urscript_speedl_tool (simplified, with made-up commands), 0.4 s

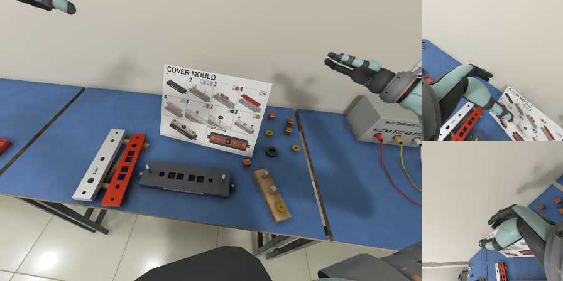R 290 183 397, -92 -26 28, 13 47 87, 36, tips 13 14 105, 20 63 106, 5 63 105. L -207 70 289, 61 52 60, 73 -7 -68, 81, tips 13 10 103, 18 -89 104, 3 -89 105. Base. Head -16 45. Camera 580, 2 77 63, 100 -3 0

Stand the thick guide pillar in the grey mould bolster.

right: speedl(in_tool([-0.043, 0.044, -0.001, 0.03, 0.43, 0.58]), a=5)
right: rq_move(161)
right: set_thumb([0.000, 0.007, -0.001])
right: set_index([0.000, -0.005, -0.001])
right: set_middle([0.000, -0.001, -0.001])
left: speedl(in_tool([0.000, 0.000, 0.000, 0.00, 0.00, 0.00]), a=5)
left: rq_move(0)
left: set_thumb([0.000, 0.000, 0.000])
left: set_index([0.000, 0.000, 0.000])
left: set_middle([0.000, 0.000, 0.000])
set_base([0.000, 0.000, 0.000])
set_head([0.00, 0.00])
